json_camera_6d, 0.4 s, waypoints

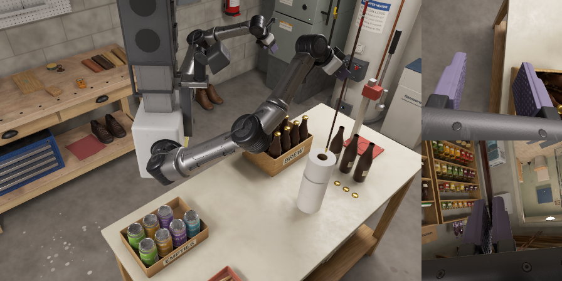R 441 -222 1153, 76 39 52, -19 -63 75, 7. L 310 -486 1801, 49 40 77, 57 53 -63, 54. Base. Camera 1264, -1 -76 -65
{"right": {"position": [0.441, -0.222, 1.153], "rotation": [-0.623, 0.669, 0.405, -0.191, -0.632, 0.751], "gripper": 0.007}, "left": {"position": [0.310, -0.486, 1.801], "rotation": [0.661, -0.750, -0.029, 0.568, 0.525, -0.633], "gripper": 0.054}, "base": [0.000, 0.000, 0.000]}

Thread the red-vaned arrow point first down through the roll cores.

{"right": {"position": [0.440, -0.222, 1.153], "rotation": [-0.623, 0.669, 0.405, -0.192, -0.632, 0.751], "gripper": 0.000}, "left": {"position": [0.310, -0.486, 1.801], "rotation": [0.661, -0.750, -0.029, 0.569, 0.526, -0.632], "gripper": 0.054}, "base": [0.002, -0.002, 0.016]}
